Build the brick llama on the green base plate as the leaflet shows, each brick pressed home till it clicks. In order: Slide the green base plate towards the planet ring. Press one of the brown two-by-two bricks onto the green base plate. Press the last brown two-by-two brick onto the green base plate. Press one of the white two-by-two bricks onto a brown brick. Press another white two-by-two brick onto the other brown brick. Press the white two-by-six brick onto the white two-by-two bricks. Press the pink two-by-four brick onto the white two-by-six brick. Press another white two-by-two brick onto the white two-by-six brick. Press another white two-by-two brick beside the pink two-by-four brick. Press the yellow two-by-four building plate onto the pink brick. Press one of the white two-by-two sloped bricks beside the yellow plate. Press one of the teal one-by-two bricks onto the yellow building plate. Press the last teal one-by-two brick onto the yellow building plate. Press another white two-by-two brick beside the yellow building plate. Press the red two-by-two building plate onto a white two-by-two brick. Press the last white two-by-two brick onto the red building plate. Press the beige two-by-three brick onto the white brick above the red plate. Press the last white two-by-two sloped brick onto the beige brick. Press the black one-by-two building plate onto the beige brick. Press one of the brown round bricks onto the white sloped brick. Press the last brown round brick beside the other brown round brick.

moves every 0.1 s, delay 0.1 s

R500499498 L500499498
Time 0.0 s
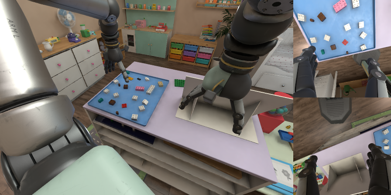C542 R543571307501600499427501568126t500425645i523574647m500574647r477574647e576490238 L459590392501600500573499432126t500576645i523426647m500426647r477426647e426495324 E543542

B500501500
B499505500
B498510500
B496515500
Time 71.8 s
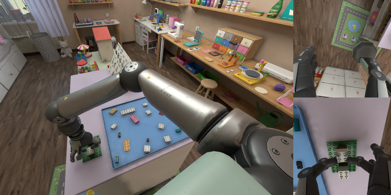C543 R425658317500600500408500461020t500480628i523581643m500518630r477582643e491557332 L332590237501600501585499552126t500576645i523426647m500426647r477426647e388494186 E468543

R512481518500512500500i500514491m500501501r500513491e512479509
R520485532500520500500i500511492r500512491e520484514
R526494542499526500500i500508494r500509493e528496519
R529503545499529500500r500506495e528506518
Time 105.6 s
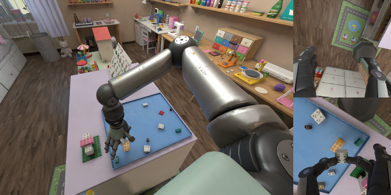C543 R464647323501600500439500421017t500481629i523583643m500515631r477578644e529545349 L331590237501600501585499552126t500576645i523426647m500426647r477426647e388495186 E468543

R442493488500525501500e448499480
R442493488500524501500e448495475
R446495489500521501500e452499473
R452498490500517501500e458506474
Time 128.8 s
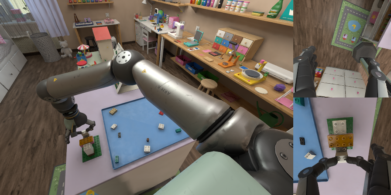C543 R417646334500600500409500459019t500480629i523578645m500517631r477578645e487548328 L332590237501600501585499552126t500576645i523426647m500426647r477426647e388495186 E468543

R502506500
R502506500
R503505499
hold
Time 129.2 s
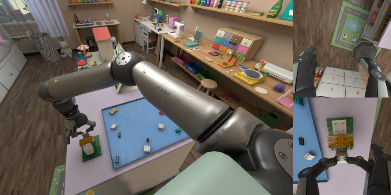C543 R417647334500600500409500459019t500480628i523578645m500517630r477578645e487549328 L331590237501600501585499552126t500576645i523426647m500426647r477426647e388495187 E468543

hold
R502502499t500504499m500494498
R502499499t500500501m500499500
R502498499t500499500m500501500
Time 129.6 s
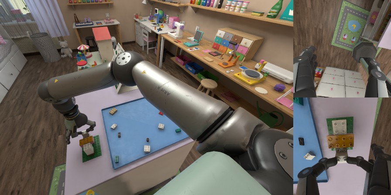C543 R417647334500600500409500459019t500480629i523578645m500517630r477578645e487548328 L331590237501600501585499552126t500576645i523426647m500426647r477426647e388495187 E468543

R502496500
R502493500t500498500
R503489499t500499500i500510495m500502500r500510495
R508487495500497500500i500514492r500516491
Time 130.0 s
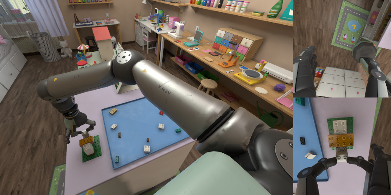C543 R418644334500600500409500459021t500479629i523580644m500518630r477579644e488547329 L332590237501600501585499552126t500576645i523426647m500426647r477426647e388494186 E468543

R515488491500493500500i500514492r500516490
R526493485500484500500i500513491r500513491
R535500480500474500500i500511492m500500501r500511492
R537507478500469500500i500509493r500508494e523489514
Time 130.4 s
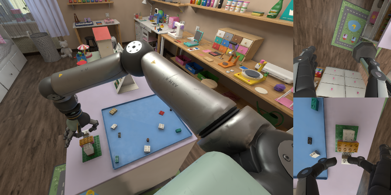C543 R426641329500600500418500443023t500479628i523595635m500519630r477596634e493543333 L332590237501600501585499552126t500576645i523426647m500426647r477426647e388494186 E468543

R536512479500467500500
R534516479500466500500
R532517481500466500500
R532519481500466499500
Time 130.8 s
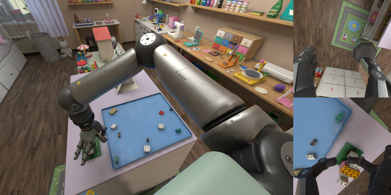C543 R440647319500600501456500410023t500479629i523602630m500519631r477602630e503540338 L331590237501600501585499552126t500576645i523426647m500426647r477426647e388495186 E468543

R533520480500467500500
R534521480500468500500e508502505
R533522481500471500500e504504503
R525522485500482500500
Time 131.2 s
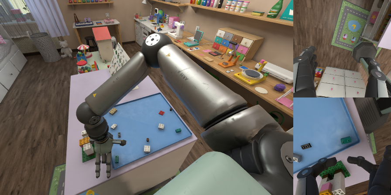C543 R455656311500600500505500400023t500479629i523602630m500519631r477602630e507541341 L331590237501600501585499552126t500576645i523426647m500426647r477426647e388494186 E468543

R516520491500493500500
R508512496
hold
hold
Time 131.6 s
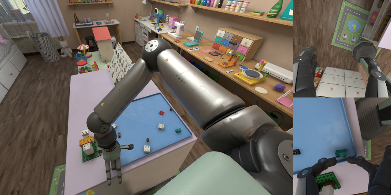C543 R460664307500600500516500401023t500479629i523602630m500519631r477602630e507545342 L331590237501600501585499552126t500576645i523426647m500426647r477426647e388495186 E468543

hold
R502500500500499500500
R502502501
R502505501
R502506500
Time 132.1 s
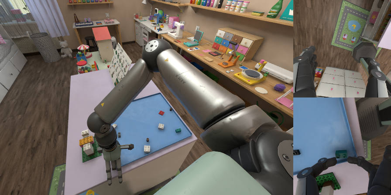C543 R461664308500600500517500401023t500479629i523602630m500519631r477602630e507545342 L331590237501600501585499552126t500576645i523426647m500426647r477426647e388495186 E468543

R501503500
hold
hold
hold
R501501500t500503501m500496500
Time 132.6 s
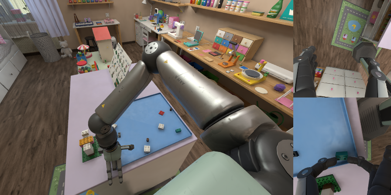C543 R461666308500600500517500401023t500479629i523602630m500519631r477602630e507546342 L331590237501600501585499552126t500576645i523426647m500426647r477426647e388495186 E468543

R501502500t500505501m500495500
Rt500505500m500495500
Rt500500499m500499499
Rt500502498i500498501m500494497r500499501
R502500499i500496503r500497503
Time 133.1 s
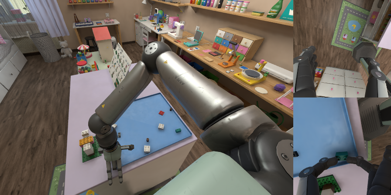C543 R461666308500600500517500401019t500480629i523602630m500517631r477602630e507547342 L331590237501600501585499552126t500576645i523426647m500426647r477426647e388495186 E468543

R502496499t500503498i500494505r500496504
R501491500t500504498i500495504m500494498r500495504
R500484500t500505497i500494504m500493497r500495504
R498478500499499500500i500493505m500492496r500496503
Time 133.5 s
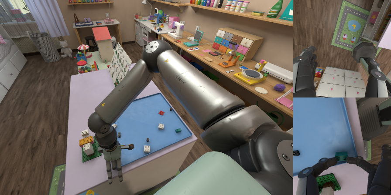C543 R461664308500600500517500401019t500480629i523596634m500517631r477596635e508546342 L331590237501600501585499552126t500576645i523426647m500426647r477426647e388495186 E468543

R487471504499497499500t500506497i500493504m500491496r500498501e497478494
R473466509500496500500i500494504m500490495r500499501
R460468512501493500500t500507497i500493504m500489495r500499500
R451474515500491500500
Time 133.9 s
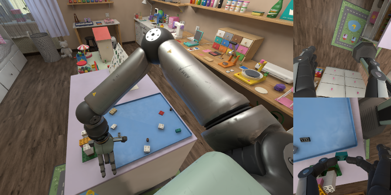C543 R452651311500600500522500402019t500480629i523588639m500517631r477590639e507537340 L331590237501600501585499552126t500576645i523426647m500426647r477426647e387495186 E468543

R447477516500491500500i500494503r500499500
R447478516500491501500t500508496i500494503
R451481515500491501500
R457486514501493501500i500496502
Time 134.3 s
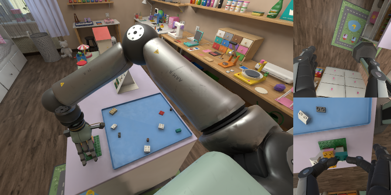C543 R429641318500600499535499406018t500480629i523581643m500516631r477585643e495533331 L331590237501600501585499552126t500576645i523426647m500426647r477426647e388495186 E468543

R469496510
R483506505500499500500
R494507503
hold
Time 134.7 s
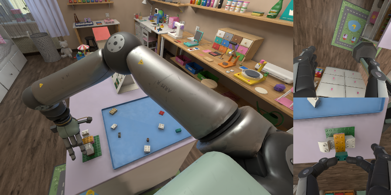C543 R417641322501600499540499408018t500480629i523579644m500517631r477584643e486535323 L332590237501600501585499552126t500576645i523426647m500426647r477426647e388494186 E468543

R502499499501500501500
R502499499
hold
hold
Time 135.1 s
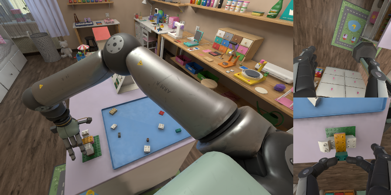C543 R416641322500600500540500408018t500480629i523579644m500517631r477584643e485536323 L332590237501600501585499552126t500576645i523426647m500426647r477426647e388494186 E468543

R501503501
R501506501
R501504500
hold
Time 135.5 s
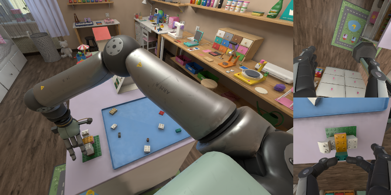C543 R416643322500600500540500408018t500480629i523579644m500517631r477584643e485537323 L332590237501600501585499552126t500576645i523426647m500426647r477426647e388494186 E468543

hold
R502501499
R502502499
R502502500
R501502500e497501497
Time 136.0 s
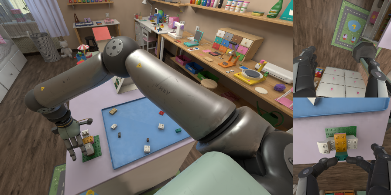C543 R416644322500600500540500408018t500480629i523579644m500517631r477584643e484538323 L332590237501600501585499552126t500576645i523426647m500426647r477426647e388494186 E468543

Re497501497
hold
hold
R502503500
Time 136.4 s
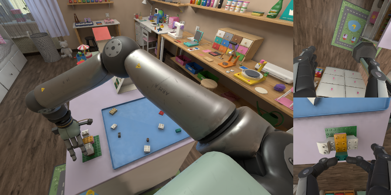C543 R416644322500600500540500408018t500480629i523579644m500517631r477584643e484537323 L332590237501600501585499552126t500576645i523426647m500426647r477426647e388495187 E468543

R502504500
R502505500
R502505499
R503505499
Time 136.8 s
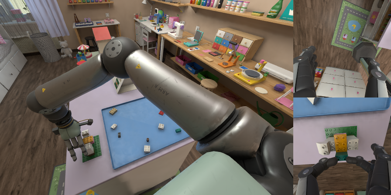C543 R416645322500600500540500408018t500480629i523579644m500517631r477584643e484538323 L331590237501600501585499552126t500576645i523426647m500426647r477426647e388495187 E468543

hold
hold
R502502500t500504498m500494498r500502499
R502499500t500500501m500499500r500501500
R502497500t500499500m500501500
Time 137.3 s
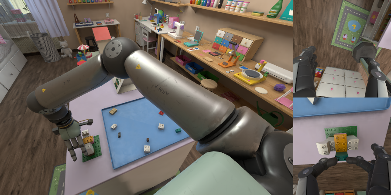C543 R416645322500600500540500408019t500480629i523579644m500517630r477584643e484538323 L331590237501600501585499552126t500576645i523426647m500426647r477426647e388495187 E468543

R502496499
R502493499t500498500m500502500r500499500
R503490499t500499500i500510495m500502500r500507495
R509489501i500513493m500502500r500512492
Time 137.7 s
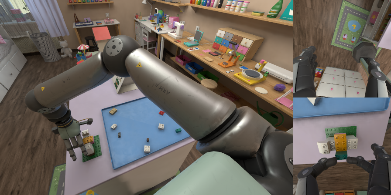C543 R416643322500600500540500408022t500479629i523580644m500518630r477585642e485536323 L332590237501600501585499552126t500576645i523426647m500426647r477426647e388494186 E468543

R518490504500498500500i500514492r500513491
R533496507500493500500i500513491r500511492
R546503509500489500500i500511492e532487522
R555506512500486500500i500509493r500506494e537487523
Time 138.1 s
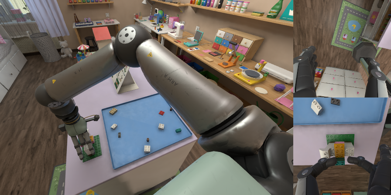C543 R427641324500600500547500411023t500479629i523595635m500519630r477597634e492533328 L332590237501600501585499552126t500576645i523426647m500426647r477426647e388494187 E468543

R559508512500483500500r500504496e540489523
R559508512500481500500r500504497
R559508512500481500500e546501523
R560509512500480500500e550505522
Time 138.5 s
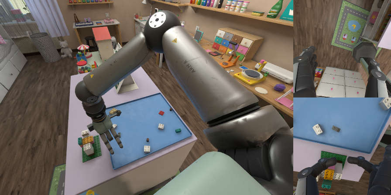C543 R455645330500600500571501429023t500478629i523602630m500519630r477601631e515528341 L331590237501600501585499552126t500576645i523426647m500426647r477426647e388495186 E468543

R560509512500480499500e553512521
R560508512500479499500e559520520
R559509512500479500500e563525516
R560509512500479500500e563523509
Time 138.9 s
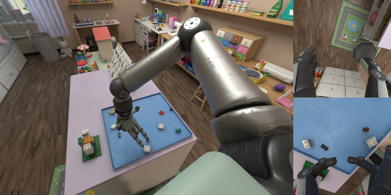C543 R481649336499600500589500455023t500478629i523602630m500519630r477603629e542535349 L331590237501600501585499552126t500576645i523426647m500426647r477426647e387495186 E468543

R560508512500478499500e565525503
R561509512501478499500e565526496
R560509512501479500500e566525489
R560508513500480500500e563519483
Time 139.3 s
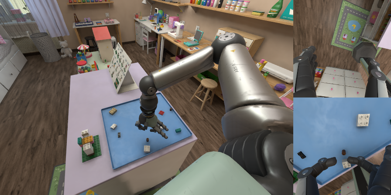C543 R504652340500600500598500483023t500478629i523602630m500519630r477603629e564543349 L331589237501600501585499552126t500576645i523426647m500426647r477426647e387494186 E468543

R560508512500481499500e558513478
R559509512501482499500e558519472
R559509512501482500500
R557509511500484500500
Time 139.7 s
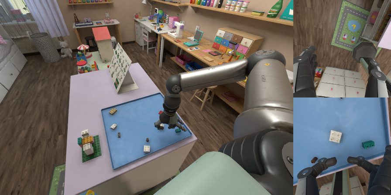C543 R532657346499600500599501514023t500478629i523602630m500519630r477603629e598554334 L331589237501600501585499552126t500576645i523426647m500426647r477426647e387495186 E468543

R551510510500487499500
R535513507500493499500
R519514503
R508508501
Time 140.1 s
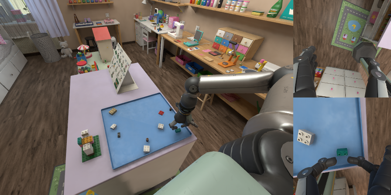C543 R548662350500600499597500526023t500478629i523602630m500520630r477603629e608558325 L331589237501600501585499552126t500576645i523426647m500426647r477426647e386495187 E468543

R502502500501499500500
hold
hold
hold
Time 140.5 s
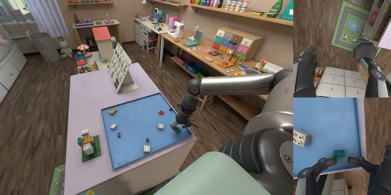C543 R549663350500600500596500527023t500478629i523602630m500520630r477603629e609558324 L331589237501600501585499552126t500576645i523426647m500426647r477426647e387495187 E468543

hold
R499499499
R498499499
hold
R500500499
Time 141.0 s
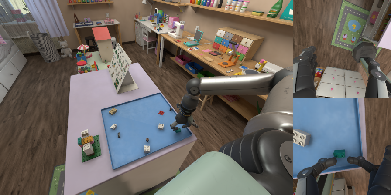C543 R548663350500600500596500527023t500478629i523602630m500520630r477603629e609558325 L331589237501600500585499552126t500576645i523426647m500426647r477426647e387495187 E468543

hold
hold
R498500499
R496501499500499500500
R497502499
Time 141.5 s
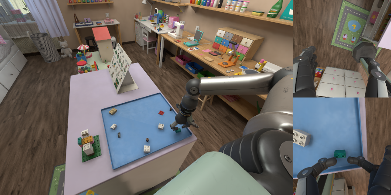C543 R547663350500600500596500527023t500478629i523602630m500520630r477603629e608558326 L331589237501600501585499552126t500576645i523426647m500426647r477426647e387495187 E468543

R499503499
R500504500
R500505500
hold
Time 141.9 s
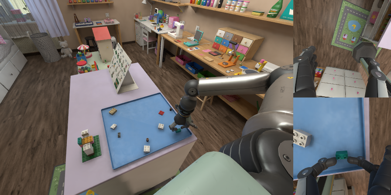C543 R547665350500600500596500528023t500478629i523602630m500520630r477603629e607558326 L331589237501600501585499552126t500576645i523426647m500426647r477426647e387495187 E468543

R501501499
hold
hold
Rt500502500m500499500
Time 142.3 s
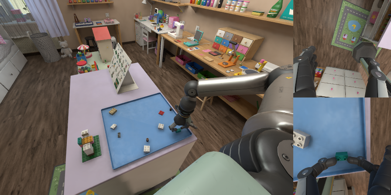C543 R547666350500600500596500528023t500478629i523602630m500519630r477603629e607558327 L331589237501600501585499552126t500576645i523426647m500426647r477426647e387495187 E468543

R500500499t500505500m500495500
hold
Rt500504500m500495500
Rt500501499m500497499r500499501
R500499499t500502498i500496503m500494497r500496504
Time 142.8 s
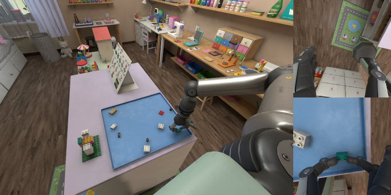C543 R547666350500600500596500528019t500481630i523602630m500518631r477603629e607558327 L331589237501600501585499552126t500576645i523426647m500426647r477426647e387495187 E468543

R500496499i500494505r500494505
R500491499t500504498i500494505m500494497
R500484499t500505497i500494505m500493497r500495504
R496477498500501500500i500494505r500494505
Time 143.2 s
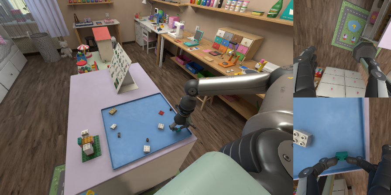C543 R547663349500600500596500528019t500480629i523597634m500517631r477597634e607558326 L331589237501600500585499552126t500576645i523426647m500426647r477426647e387495187 E468543

R480473495500505500500t500506497i500493505m500492496r500493505
R462473492500510500500m500490496
R448479491499515500500
R441487489499519500500t500507496i500496502m500489494r500496503
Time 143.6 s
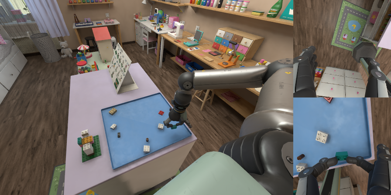C543 R535652348500600500599500517018t500481629i523589640m500517631r477590639e603555330 L331589237500600501585499552126t500576645i523426647m500426647r477426647e386495187 E468543

R438490487500521500500i500495503m500489494r500494503
R438490486500522500500
R439491487500524501500i500495503r500499501e436491524
R439491487499525501500r500496502e434485518
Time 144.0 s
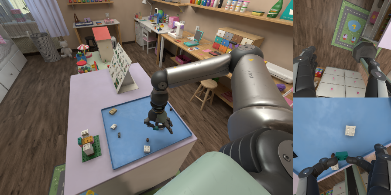C543 R505647342500600500598500480018t500481629i523584643m500517631r477585642e572549347 L331589237501600500585499552126t500576645i523426647m500426647r477426647e387494186 E468543

R439490487499525501500e433483512
R440490488500525500500r500499500e435488507
R439490487500525500500r500499500e435488501
R440490488500524501500r500498501e438488495
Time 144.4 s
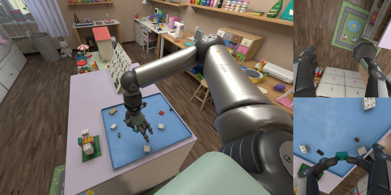C543 R481644337501600500586499449018t500481629i523582644m500517631r477582643e550544351 L331590237501600500585499552126t500576645i523426647m500426647r477426647e387495186 E468543

R440490488500524501500e441494492
R440490487500524501500e441495487
R440491488500522501500e443492482
R441491489500520501500e444496478
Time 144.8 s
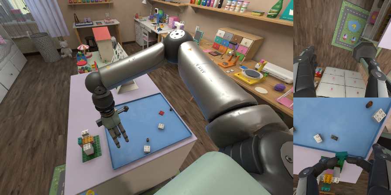C543 R450640331500600500559500419018t500481629i523582644m500517631r477579645e517539345 L331590237501600500585499552126t500576645i523426647m500426647r477426647e388495186 E468543

R444492489500518500500
R451496490500515500500
R465504492500509501500
R482511496
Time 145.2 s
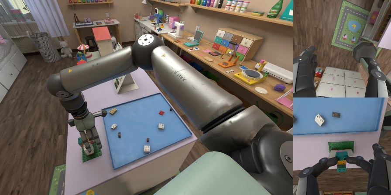C543 R430638328501600500541499409018t500481629i523582644m500517631r477579645e501540337 L332590237501600501585499552126t500576645i523426647m500426647r477426647e388495186 E468543

R494509499
hold
hold
hold
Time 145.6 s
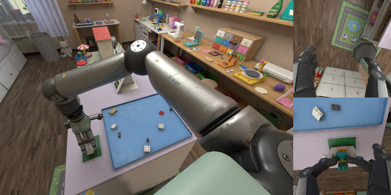C543 R427642327500600500540500408018t500481629i523582644m500517631r477579645e496543335 L332590237501600501585499552126t500576645i523426647m500426647r477426647e388494186 E468543

hold
hold
R502499500
R503499500
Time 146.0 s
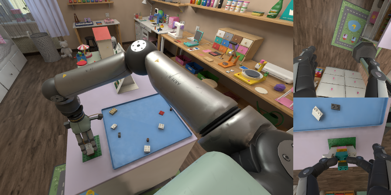C543 R427642327500600500540500408018t500481629i523582644m500517631r477579645e496543335 L331590237501600501585499552126t500576645i523426647m500426647r477426647e388495186 E468543

hold
R502499500
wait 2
R501502499500501500500
R500505499
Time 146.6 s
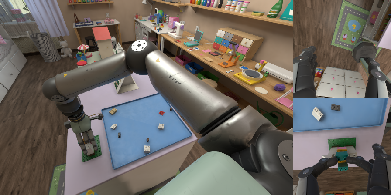C543 R427642327500600500540500408018t500481629i523582644m500517631r477579645e496543335 L331590237501600501585499552126t500576645i523426647m500426647r477426647e388495186 E468543

hold
hold
hold
R502500499
R502501499
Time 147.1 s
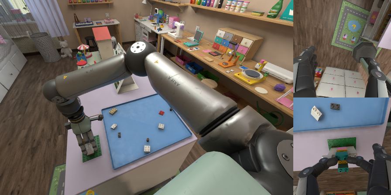C543 R427643327500600500539500408018t500481629i523582644m500517631r477579645e496544335 L332590237501600501585499552126t500576645i523426647m500426647r477426647e388495186 E468543

R501503500
R501503500
hold
hold
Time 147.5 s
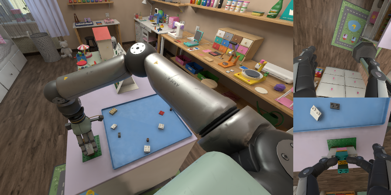C543 R427644327500600500539500408018t500481629i523582644m500517631r477579645e495545335 L331590237501600501585499552126t500576645i523426647m500426647r477426647e388495186 E468543

R502502499
R502504499
R502505499
R502505499
R502504499
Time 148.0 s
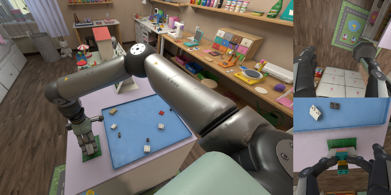C543 R427645327500600500539500408019t500480629i523582644m500517630r477579645e495546335 L331590237501600501585499552126t500576645i523426647m500426647r477426647e388495186 E468543

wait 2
R501501499t500504499m500494498
R501499499t500500501m500499500
R501498499t500499500m500501500
R501497500
